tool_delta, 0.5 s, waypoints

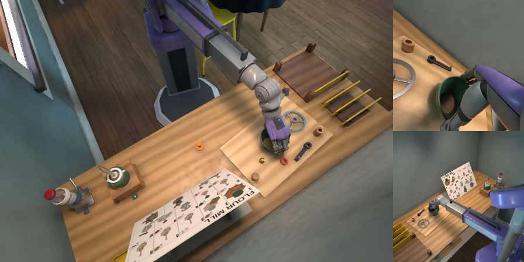R 263 768 313, 0 100 0, 49 0 -87, 93, tips 15 -15 120, 21 105 119, 4 106 123, -12 108 118, -28 101 98. Base. Camera 843, -7 91 42, 100 8 0

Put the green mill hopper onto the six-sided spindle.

R500500500500500500492t500529504i500486504m500491502r500491501l500496502 B500500500
